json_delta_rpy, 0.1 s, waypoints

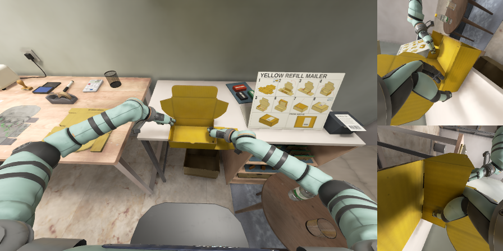R 524 -118 39, 83 4 -55, -2 100 5, 0, tips 12 33 104, 17 42 105, 5 43 105. L 518 123 87, 47 -2 -88, 2 100 -1, 31, tips 13 -17 105, 18 -61 105, 4 -61 105. Base. Head 1 47. Camera 102 2 574, 64 2 -77, 2 -100 0

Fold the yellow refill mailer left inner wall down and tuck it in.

{"right": {"position": {"x": 1.9, "y": -0.7, "z": -5.9}, "rotation": {"roll": -0.5, "pitch": 0.8, "yaw": -0.3}, "thumb": {"thumb_x": 7.2, "thumb_y": 26.2, "thumb_z": -12.3}, "index": {"index_x": -1.6, "index_y": -21.9, "index_z": -12.1}, "middle": {"middle_x": -0.4, "middle_y": -6.3, "middle_z": -3.2}}, "left": {"position": {"x": 0.3, "y": 0.5, "z": -15.3}, "rotation": {"roll": 0.3, "pitch": 0.1, "yaw": 0.0}, "grip": 0.40, "thumb": {"thumb_x": -0.2, "thumb_y": -0.3, "thumb_z": -0.8}, "index": {"index_x": 0.5, "index_y": -0.7, "index_z": 0.3}, "middle": {"middle_x": 0.7, "middle_y": -0.6, "middle_z": 0.2}}, "base": {"forward": -0.8, "left": 0.0, "turn_left": 0.0}}
